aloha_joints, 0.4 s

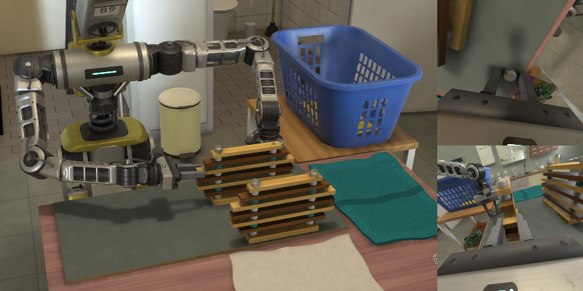R joints 48 6 -65 76 -65 33 -70, 443 211 130, 1 99 -11, 100 -1 0, 27. L joints 78 92 -97 106 -95 72 -64, 329 471 28, 0 0 -100, -98 -20 0, 40. Torso joints 439. Base. Camera 1993 -218 1112, -83 26 -49, 30 95 1
[1.362, 1.603, -1.689, 1.844, -1.653, 1.255, -1.113, 0.36, 0.844, 0.100, -1.128, 1.327, -1.134, 0.577, -1.225, 0.25, 0.439, 0.000, 0.000, 0.000]

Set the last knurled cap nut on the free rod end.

[1.361, 1.604, -1.687, 1.845, -1.652, 1.258, -1.113, 0.18, 0.844, 0.099, -1.127, 1.324, -1.131, 0.583, -1.228, 0.21, 0.439, 0.000, 0.000, 0.000]
